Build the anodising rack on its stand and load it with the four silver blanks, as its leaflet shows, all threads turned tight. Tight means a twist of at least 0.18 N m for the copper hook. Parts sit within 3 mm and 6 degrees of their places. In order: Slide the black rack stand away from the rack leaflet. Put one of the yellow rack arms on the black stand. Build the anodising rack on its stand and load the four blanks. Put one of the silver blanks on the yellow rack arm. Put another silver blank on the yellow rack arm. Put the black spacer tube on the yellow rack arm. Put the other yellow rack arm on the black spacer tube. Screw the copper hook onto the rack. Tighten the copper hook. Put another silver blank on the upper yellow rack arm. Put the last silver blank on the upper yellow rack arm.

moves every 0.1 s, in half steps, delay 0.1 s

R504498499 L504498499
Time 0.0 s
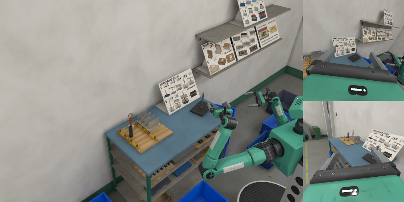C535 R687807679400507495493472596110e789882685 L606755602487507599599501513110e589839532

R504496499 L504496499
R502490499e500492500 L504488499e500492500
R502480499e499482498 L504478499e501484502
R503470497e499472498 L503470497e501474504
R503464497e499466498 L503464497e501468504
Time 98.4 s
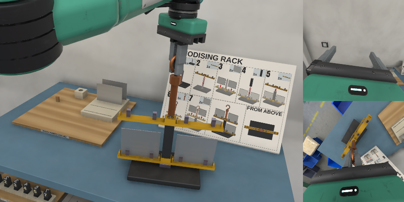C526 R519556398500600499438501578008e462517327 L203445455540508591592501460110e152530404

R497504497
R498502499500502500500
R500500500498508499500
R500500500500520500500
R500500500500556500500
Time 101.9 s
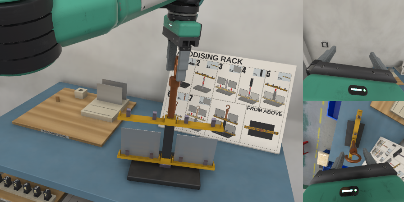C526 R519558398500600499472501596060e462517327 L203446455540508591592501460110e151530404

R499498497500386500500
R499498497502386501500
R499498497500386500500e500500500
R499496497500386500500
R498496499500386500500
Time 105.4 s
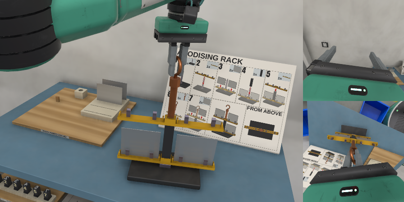C526 R519557398500600499403500477011e462516327 L203446455540508591592501460110e151530403

R497498497500610500500
R497498497498610499500e501502503
R496498499500610500500
R498498499500610500500
R498496499501610498500e498506499
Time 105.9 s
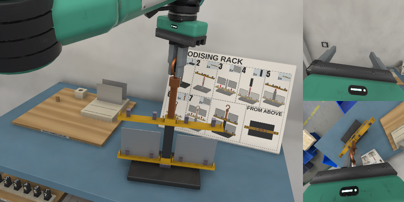C526 R519558398500600499436501576011e462517327 L203446455540508591592501460110e151530404

R498496499501608498500
R498498499500610500500
R496498499500610500500e501504503
R498498499500608500500
R499498497501608498500
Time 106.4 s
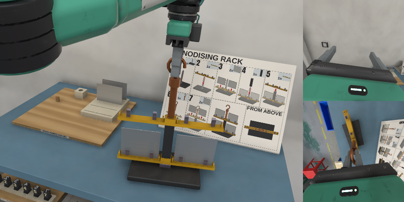C526 R519558398500600499530501595011e462517327 L203446455540508591592501460110e152530404

R499498497501610498500e500504500
R499498497500610500500
R499498497500610500500
R499498497500610500500e498506499
R499498497501602498500
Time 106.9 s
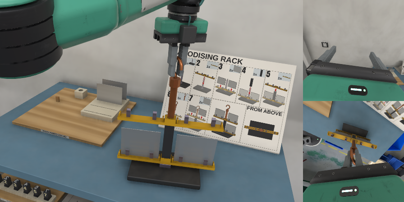C526 R519558398500600499597501526011e462518327 L203446455540508591592501460110e151530404

R499498497501566498500
hold
R497498497500504500500
hold
hold
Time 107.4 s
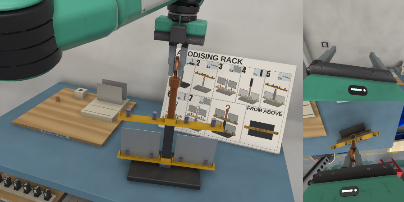C526 R519558398500600499597500477011e462519327 L203446455540508591592501460110e152530404

R496498499500478500540
R498498499500452500540
R498498499500424500540e503502505
R499498497500400500520
R499498497500390500500
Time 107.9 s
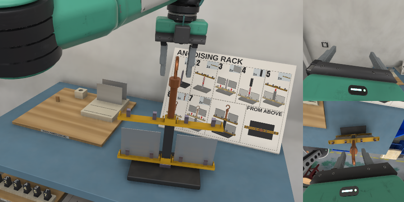C526 R519558398500600499600500501051e462518327 L203446455540508591592501460110e152530404

R499496497500388500500e500498500
R499496497501386503500
R499498497499386502500
R499498497500386500500e499496497
R498498499500386500500
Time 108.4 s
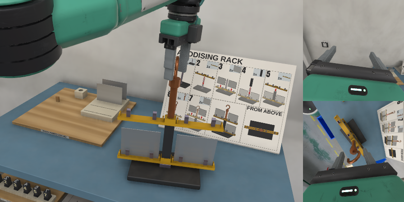C526 R519558398500600499552501585060e462517327 L203446455540508591592501460110e151530404

R499498497502386501500
R499498497499386502500e498502499
R499498497500386500500
R498498499500386500500
R499498497500386500500
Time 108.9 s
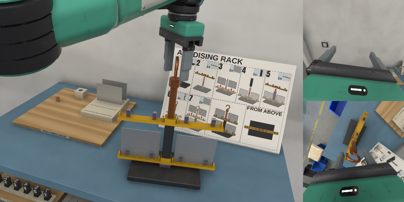C526 R519558398500600499444501583060e462517327 L203445455540508591592501460110e152530404

R499498497500386500500e501502503
R498496499500386500500
R498496499500386500500
R499498497500386500500
R499498497500386500500e500498500
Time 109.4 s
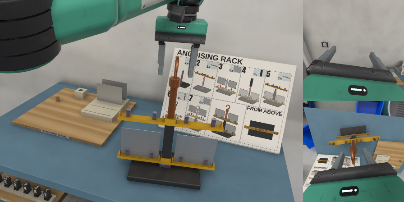C526 R519558398500600499400500493060e462516326 L203446455540508591592501460110e152530404

R499498497499386502500
R499498497499386502500
R499498497500386500500e500500500
R497498497502386501500
R497498497502386501500
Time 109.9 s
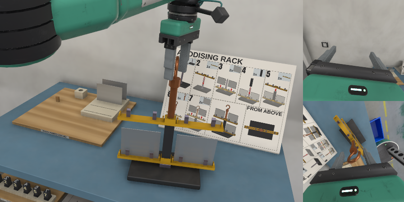C526 R519558398500600499456499410060e462515327 L203446455540508591592501460110e152530404

R499498497500388500492e501500503
R499498497500388500500
R498498499500394500500
R499498497500432500500
R499496497500474500500
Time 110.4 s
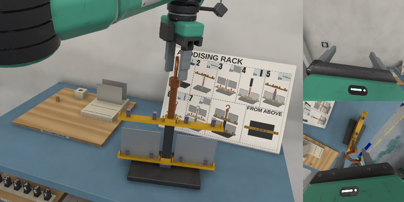C526 R519558398500600499554499416052e462514326 L203446455540508591592501460110e151530404

hold
R499498497502500501460
hold
hold
hold
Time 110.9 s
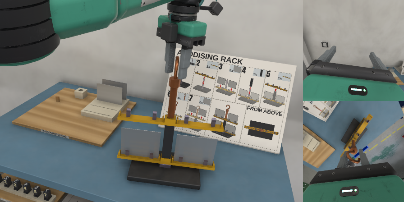C526 R519558398499600499563500422026e462514326 L203446455540508591592501460110e151530404

R498498499500508500500
R498498499500544500500e499508502
R498498499499584497500
R498498499499606497500
R498498499500610500500
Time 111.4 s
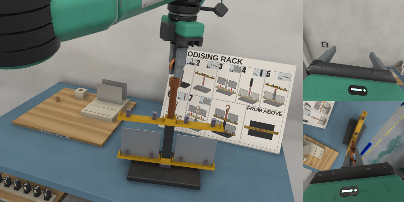C526 R519558398499600499545500411013e462515326 L203445455540508591592501460110e152530404

R498498499500610500500e498506499
R498498499500610500500
R498498499500610500500
R498498499500608500500e501504503
R499498497499608497500
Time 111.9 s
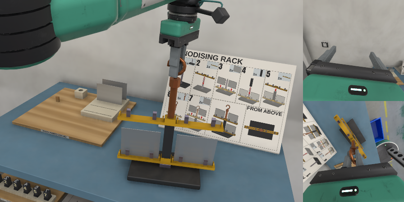C526 R519558398499600499440499420013e462515326 L203446455540508591592501460110e152530404

R499498497499610497500
R499498497500610500500e498504499
R497498497500610500500
R497498497500610500500
R497498497500610500500e501506503
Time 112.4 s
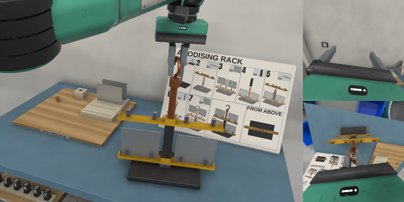C526 R519558398500600499400500506013e462516327 L203445455540508591592501460110e152530404

R497496497500610500500
R496496499501610498500
R498496499501610498500e501502503
R496498499500610500500
R496498499500610500500
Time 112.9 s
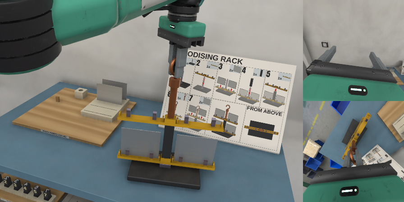C526 R519558398500600499452501588013e462517327 L203445455540508591592501460110e151530403

R498498499500608500500e499506502
R498498499501608498500
R498498499501610498500
R498498499500610500500e501502503
R499498497500610500500
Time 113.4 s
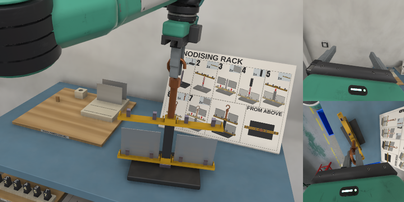C526 R519558398500600499548501588013e462517327 L203445455540508591592501460110e152530404

R499498497500610500500e498508499
R499498497501610498500
R499498497501610498500
R499498497498602499500e499506502
R497498497500564500500
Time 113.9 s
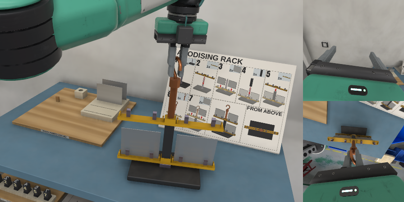C526 R519558398500600499600500506013e462518327 L203446455540508591592501460110e152530404

R497498497500524500500
R497498497500504500500
hold
R498496499500496500540
R498496499500478500540
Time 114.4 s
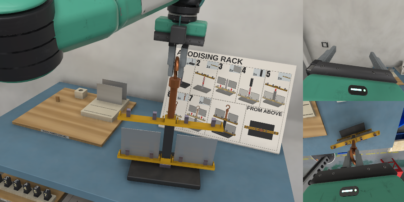C526 R519558398500600499597500477013e462519327 L203445455540508591592501460110e151530404

R499498497501456498540
R499498497500424500527
R499498497500400500500e500498500
R498498499502388501500
R499498497502386501500
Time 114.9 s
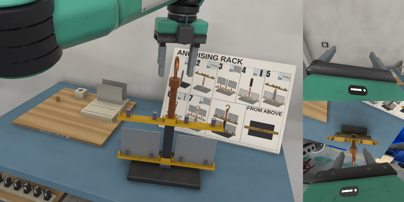C526 R519558398500600498598500519060e462518327 L203446455540508591592501460110e151530404

R499496497500386500500e500498500
R497498497500386500500
R498498499499386502500
R499498497499386502500e503498505
R499498497500388500500
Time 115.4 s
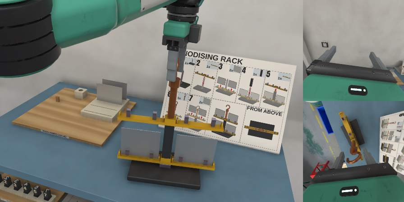C526 R519558398500600499533501594060e462517327 L203446455540508591592501460110e151530404

R499498497500386500500
R499498497500386500500
R499498497500386500500e501500503
R499498497500386500500
R498498499500386500500
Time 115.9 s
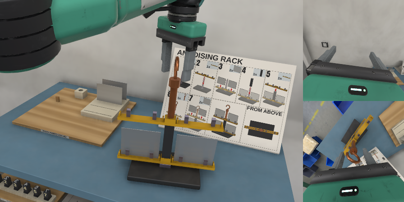C526 R519558398500600499428501569060e462516326 L203446455540508591592501460110e151530404

R499498497499386502500e501498503
R499496497499386502500
R498496499502386501500
R498498499502388501500e500498500
R499498497500388500500
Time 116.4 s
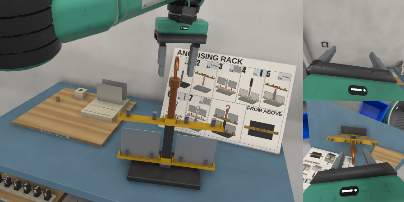C526 R519558398500600499404499472060e462515327 L203446455540508591592501460110e151530403

R499498497500386500500
R497498497500386500500e500500500
R499498497500386500500
R499498497500386500500
R499498497500386500492e500500500
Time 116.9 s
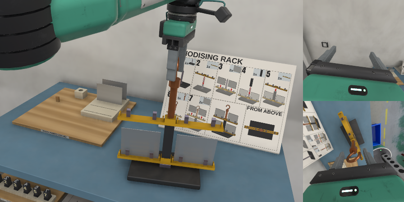C526 R519558398500600499475499403060e462515326 L203445455540508591592501460110e152530404

R499498497502386501500
R499498497502394501500
R499498497500432500500
R498496499500474500500
hold
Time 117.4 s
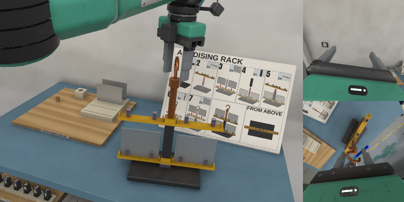C526 R519558398500600499562499421052e462514326 L203445455540508591592501460110e151530403

R499498497500500500460
hold
hold
hold
R498498499500508500500
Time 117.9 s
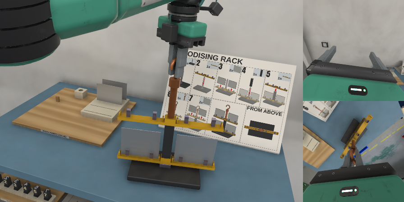C526 R519558398500600499563499423012e462514326 L203445455540508591592501460110e151530403

R498498499500546500500e499508502
R499498497500586500500
R499498497501606498500
R496498499499610497500
R496498499500608500500e503506505
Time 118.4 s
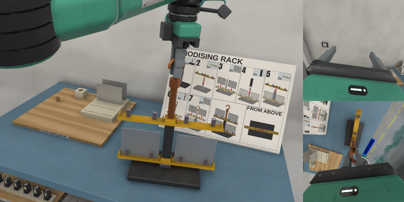C526 R519558398499600499526499404013e462515326 L203445455540508591592501460110e152530404

R498498499500610500500
R498498499500610500500
R499498497500610500500e501502503
R499498497500610500500
R499498497498610499500
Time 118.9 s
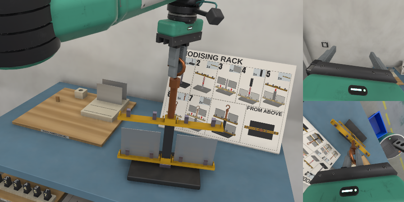C526 R519558398500600499426499433013e462515326 L203446455540508591592501460110e151530404

R499498497498610499500e499506502
R499498497501610498500
R499498497501610498500
R497498497500608500500
R496498499500608500500e499508502
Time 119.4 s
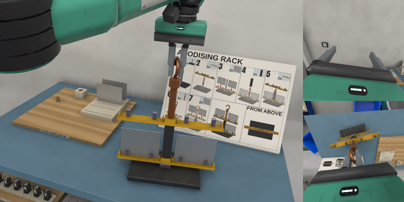C526 R519558398500600499404501527013e462516326 L203446455540508591592501460110e152530404

R496498499500610500500
R498498499500610500500
R498496499501610498500
R498496499501608498500e500504500
R496498499500610500500
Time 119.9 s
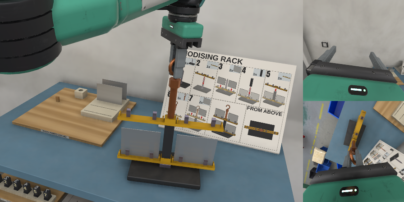C526 R519558398500600499471501596013e462516327 L203446455540508591592501460110e152530404

R496498499500610500500e499510502
R498498499501610498500
R498498499501610498500
R499498497500610500500
R499498497500608500500e503506505
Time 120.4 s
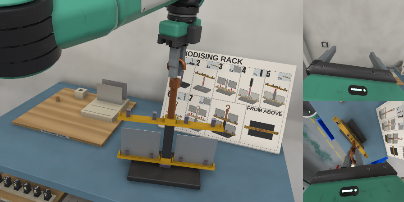C526 R519558398500600499565501576013e462518327 L203446455540508591592501460110e152530404

R499498497500610500500
R499498497501610498500
R499498497499602497500e501502503
R497498497500564500500
R497498497500524500500
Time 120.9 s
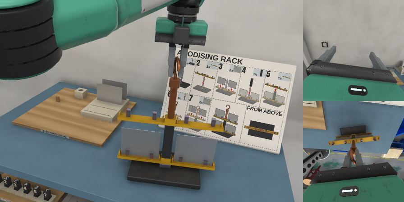C526 R519558398500600499599500488013e462518327 L203446455540508591592501460110e151530404

hold
hold
R498498499500480500540
R498498499500454500540
R499496497502422501538
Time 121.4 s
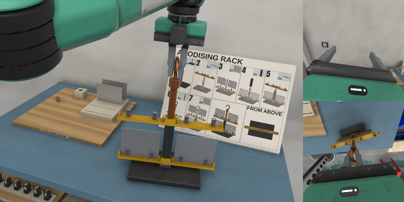C526 R519558398500600499599500483023e462519327 L203445455540508591592501460110e151530403

R499496497502400501500e500502500
R499498497500390500500
R498498499500386500500
R499498497500386500500e500498500
R497498497500386500500
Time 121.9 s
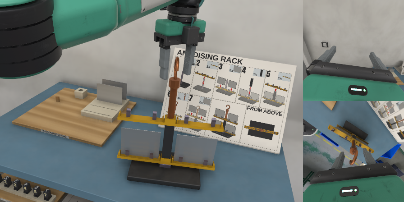C526 R519558398500600499576501565061e462518327 L203446455540508591592501460110e151530404

R497498497499388502500
R499498497499386502500e501496503
R500498500502386501500
R498498499502386501500
R499498497500386500500e500498500
